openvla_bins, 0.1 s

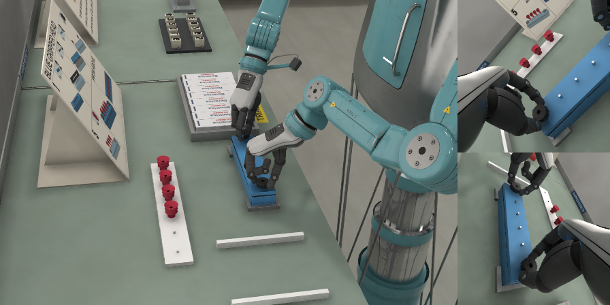R 36 -46 1454, -3 84 54, -47 47 -75, 11, tips 15 29 124, 16 65 125, 6 45 62. L 71 56 1295, -3 84 54, 100 -2 8, 4, tips 4 -35 124, 26 -63 126, 7 -45 69. Base. Camera 805, 3 -84 -54

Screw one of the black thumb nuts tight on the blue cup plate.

128 128 128 128 128 128 0 128 128 128 128 128 128 128 128 128 128 128 128 128 128 128 0 123 136 130 132 121 130 128 128 128 128 128 128
